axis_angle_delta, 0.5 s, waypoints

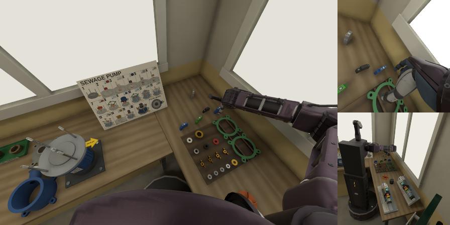R 528 -254 138, -1 0 -100, 84 -54 -1, 44, tips 13 1 104, 13 78 105, 6 36 62, -8 34 56, -18 33 50. Base. Camera 122 3 666, 56 5 -83, 8 -100 0

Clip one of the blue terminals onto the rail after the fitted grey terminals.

position: 7.7 -2.7 -7.3; rotation: -0.01 -0.02 -1.00 21.5; gripper: 4.4; thumb: 0.0 -0.1 0.0; index: 0.0 0.0 0.0; middle: 0.0 0.0 0.0; ring: 0.0 0.0 -0.1; little: 0.0 0.0 0.0
base: 0.0 0.0 0.0
